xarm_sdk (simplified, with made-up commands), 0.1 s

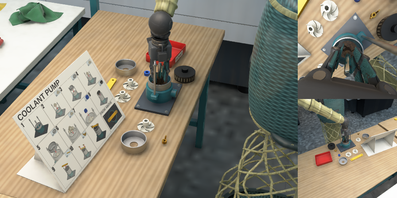R 545 -63 110, 0 -1 -100, -86 -50 0, 31. Camera 122 1357 1131, 25 -75 -61, -95 -31 0
arm.set_servo_cartesian([544.7, -63.3, 110.3, 179.9, -0.3, -59.8])
arm.set_gripper_position(235)

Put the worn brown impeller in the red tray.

arm.set_servo_cartesian([543.6, -63.0, 104.1, 180.1, -0.3, -59.9])
